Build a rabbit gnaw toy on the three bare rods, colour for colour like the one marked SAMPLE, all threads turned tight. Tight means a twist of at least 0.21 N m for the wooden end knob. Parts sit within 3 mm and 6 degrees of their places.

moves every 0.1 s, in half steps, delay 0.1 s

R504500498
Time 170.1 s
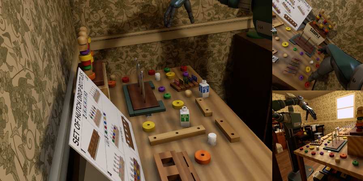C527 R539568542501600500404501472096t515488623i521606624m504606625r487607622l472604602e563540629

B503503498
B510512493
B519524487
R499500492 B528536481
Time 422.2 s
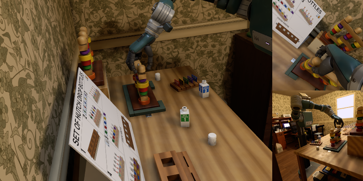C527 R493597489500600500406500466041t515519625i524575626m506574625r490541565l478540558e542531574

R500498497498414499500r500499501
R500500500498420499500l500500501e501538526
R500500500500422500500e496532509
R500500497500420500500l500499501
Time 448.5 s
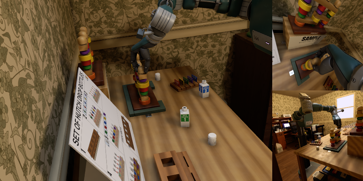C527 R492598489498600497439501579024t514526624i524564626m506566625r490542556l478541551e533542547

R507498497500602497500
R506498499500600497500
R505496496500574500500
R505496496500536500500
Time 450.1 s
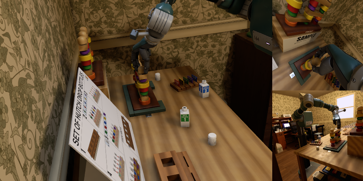C527 R493598489499600498431500573036t515521625i524571626m506572626r490541556l478541552e538525547

R501498498502374501500i499500500l501500503
R504498498500376500500i500499500r500501504l500500503e519522607
R503500500500388500500
R501498498500400500500l500500502
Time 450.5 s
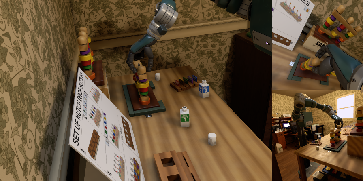C527 R493598489501600499400501493041t515519625i523575625m506575626r490540562l478540557e541527569

R500500497500408500500r500500502e510534551
R498500499499414502500l501500501
R498498499499420502500r500499501
R500500500500422500500e493544513
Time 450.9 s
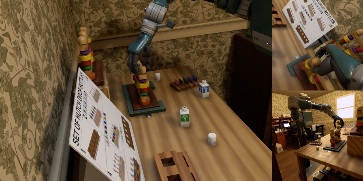C527 R493598489501600500426501432041t515519625i524574625m506575626r490541566l478540559e544533580

R501500498500418500500l500499501
R502500497500416500500
R502500497500412500500e477556471
R502500497500402500500
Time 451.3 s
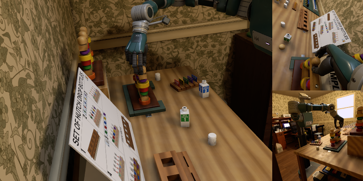C527 R493598489501600500474501403041t515519625i524574625m506575626r490540566l479539560e542543580

R504500498502390501500e465538418
R504502498502382501500
R504500498502376501500e470516373
R504500498502374501500
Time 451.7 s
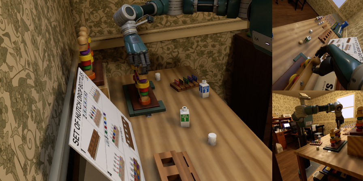C527 R493598489500600501546500411041t515519625i524574625m506575626r490540566l478539560e535551566

R504498498502378501500e490494353
R506500499503416500500
hold
hold
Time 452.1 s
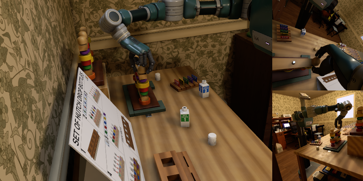C527 R493598488501600499595499469041t515519625i524574625m506575626r490540566l478539560e532551541

R503498502
R504498498502500501500
hold
Rt500506500i500495500m500494500
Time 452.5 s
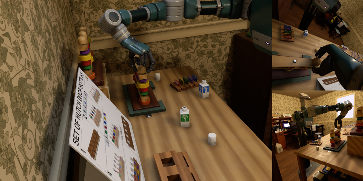C527 R493598489500600500596500471041t515519625i524574625m506575626r490540566l478539560e532551540

R506500499502504501500t500511500i500490500m500489500
R506500499500508500500t500512500i500489500m500488500
R506500499500510500500t500505499i500499500m500499499l501500499
R505500496500512500500t501511497i499499499m500499498r500500498l501501498
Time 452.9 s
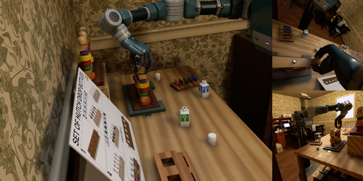C527 R493598489500600500595500469027t515525625i524566626m506566626r490540566l478539560e532551541

R504500498500514500500t502519494i499496498m500495496r500500497l501500497
R504500498500518500500t503519494i499494498r500500497l501500497
R507498497500522500500t503521494i499491497m499491497r500500497
R506498499499540502500i499490498r500500497l500500498
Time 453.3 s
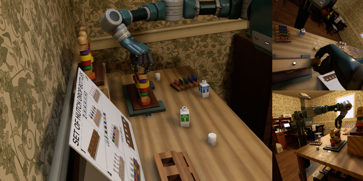C527 R493598489500600501591500458025t514527624i524567625m506566624r490540563l479539556e532551546

R504498498499568502500i499491498r500500497l500500498
R503498500500590500500m500493498r500500497l500500498
R503498500498598499500r500501497l500501498
R503498500500600500500
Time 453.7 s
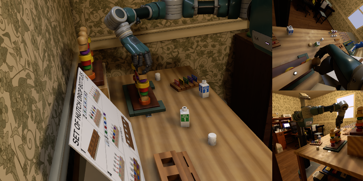C527 R493598489500600501567501426024t514526624i524566625m505565624r490540560l479539554e533552558

R504498498499602502500
R504498498499602502500t504520494r500501498l500501498
R501496498497600500500
R502498497498600499500
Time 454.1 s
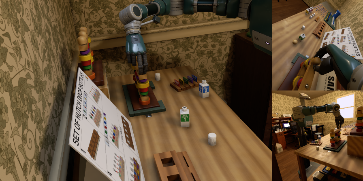C527 R493598489500600502504502400024t513527624i524566625m506566625r490541558l479540552e539551576

R502498497500600500500t504520494i498491497m500492497r499501499l500501499
R504496498499600502500
R504496498499600502500
R502496497499600502500
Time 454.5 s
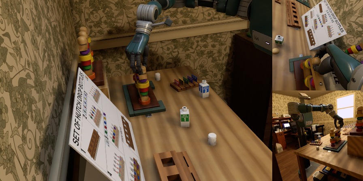C527 R493598489502600501439502421024t514527624i524566625m506565625r490542556l478542551e542542582

R502496497500600500500
R502496497500600500500
R502496497500600500500
R502496497499600502500
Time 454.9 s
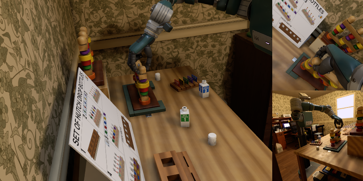C527 R493598489502600499402502478024t514527624i524566625m506566625r490542556l478542551e540536574

R502496497499602502500
R502496497500602500500
R502496497500600500500
R502496497500600500500
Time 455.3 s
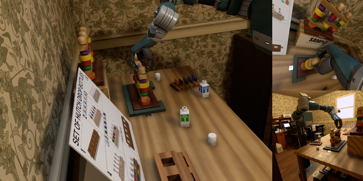C527 R493598489501600497411502546024t514527624i524566625m506566625r490542556l478542551e536535558

R504496498500600500500
R504496498500600500500t506519494i498490497r500501500
R504496498500582500500
R504496498501546498500
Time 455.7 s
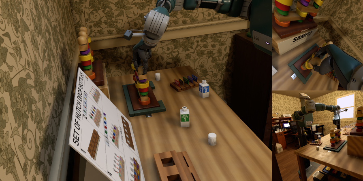C527 R493598489498600498461502592024t513527624i524566625m506566625r490542556l478542551e533540543

hold
hold
R503496500500498500500t505516496i499492498m500493498e504486498
R504496498502492501500t502506499i499497499m500497499e505478496
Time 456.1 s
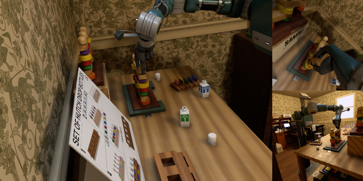C527 R493598489499600499480501598024t513527624i524566625m506566625r490543556l478542551e533542539

R504496498502488501500t500499500i500501500m500501500e506476499
R504496498502476501500i500501500e505474506
R503496500500442500500t499498500i500501500m500502500e509456531
R503498500500404500500t500498500i500502500m500502500
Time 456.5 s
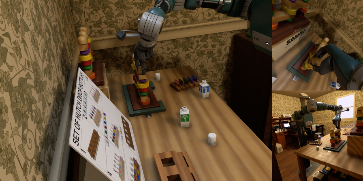C527 R493598489498600499467500594028t514525624i524569625m506567625r490543556l478542551e535534541

R502500501503382500500t500495500i500505500m500505500r500500501l500500501
R503502500503376500500t501495500i500506500m500506500r500500503l500498504
R501500498502376501500i500504500r500499503l501497504
R503498500500378500500t501498500i500501500r500498506l500499504e521512608
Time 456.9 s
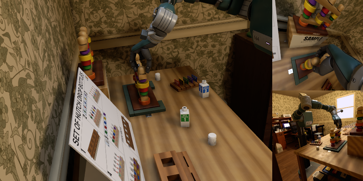C527 R493598489500600499414500551037t514521624i524573625m506572625r490543557l478541552e536531555

R503498500502382501500m501500500r500499504l501500502
R501498498502386501500r500500504l501500502
R501500498500396500500r500500502e518530567
R501500498499408502500r500500502l500500502
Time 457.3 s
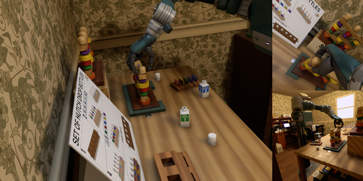C527 R493598489501600501408501461040t515519624i524574625m507574625r490541563l479540556e542536578

R501500498499418502500r500500502l500500502
R501500498499446502500
Rr500499501l500500501
R501500498498496499500r500499501l500500501
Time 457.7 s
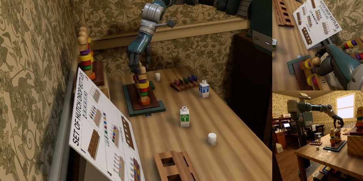C527 R493598489500600500435500424040t515519624i524574625m507574625r490541565l478539558e543540582

hold
hold
hold
R504498498
hold
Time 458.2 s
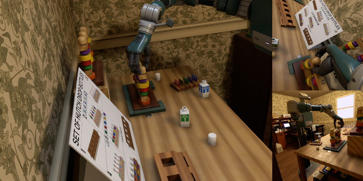C527 R493598489500600499436500423040t515519624i524574625m507574625r490540566l478539559e543540582

R506498499
hold
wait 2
R501500498500504500500t500505500i500495500m500495500
R498502499500506500500t500511500i500490500m500490500
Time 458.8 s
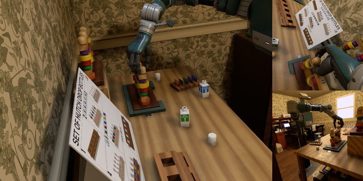C527 R493598489500600500436500423040t515519624i524574625m507574625r490540566l478539559e543540583

R500502497500508500500t500512500i500489500m500489500
R501500498502508501500t501505499i499499500m500498499r500500499l501500500
R503500500502508501500t502515495i498496498m499495497r500500497l501500498
R503500500500508500500t503526490i498490496m499490495
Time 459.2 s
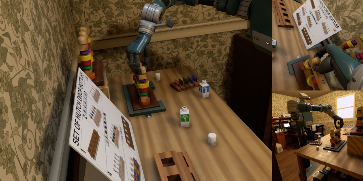C527 R493598489500600500433500426026t514526625i524567626m507567626r490540566l478539559e543540582

R503498500500510500500t504527490i498487496m499488495r500500497l501500497
R501498498500510500500t504529489i498484495m499485494r500500497
R501498498500516500500m499484494r500500497l500500498e500486493
R501498498500524500500r500500497l500500498
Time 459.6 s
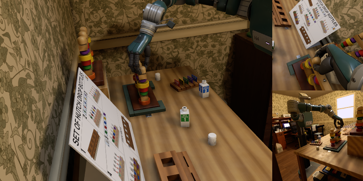C527 R493598489500600500428500431023t513529624i524567625m506567624r490540562l479539556e543539582

R501498498500528500500r500500497l500500498
R503498500500528500500
R503498500502522501500t508529489r500501498l500501498
R503498500502514501500
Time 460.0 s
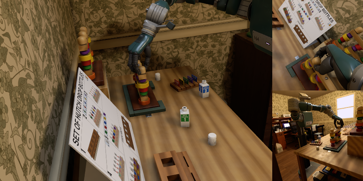C527 R493598489500600499417500444023t511529623i524566625m505567625r490540559l479540554e543537580

R503498500500510500500
R503498500500510500500t509529489r500501499l500501499
R503498500500510500500
R501498498500510500500
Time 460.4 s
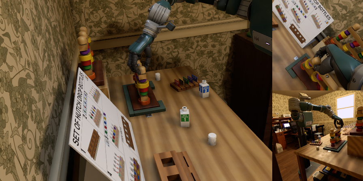C527 R493598489500600500413500451023t511529623i525566625m505567625r490541558l478541552e543536579

R503498500500510500500t509529489r499501499l500501499
R503498500500510500500
R503498500502510501500
R503498500502510501500
